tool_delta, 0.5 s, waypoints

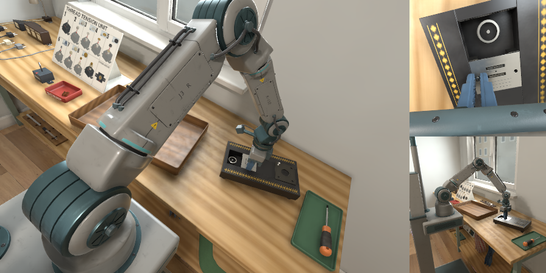R 285 597 490, 0 100 1, 36 -1 93, 7. Base. Camera 662, 13 69 71, 98 -18 0

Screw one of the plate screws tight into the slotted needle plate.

R499501500500500624493 B500500500
